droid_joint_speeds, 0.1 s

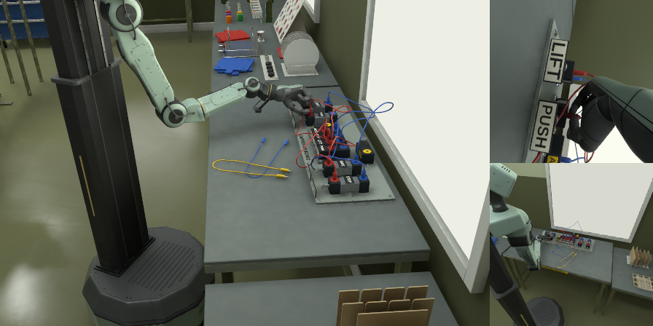R joints -53 12 88 -49 -39 -13, 589 439 62, 86 -22 -46, 34 93 17, 0, tips 16 44 128, 24 67 133, 8 54 76, -14 52 68. Torso joints 635. Base. Camera 1142 -1300 906, -38 77 -51, 91 42 -4

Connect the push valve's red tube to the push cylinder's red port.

[-0.05, 0.09, 0.20, 0.35, -0.35, -0.57, 1.00, 0.000, 0.000, 0.000, 0.000, 0.000, 0.000, 0.000, 0.000, 0.000, 0.000, 0.000, 0.000, -0.001, 0.000, 0.000, 0.00]
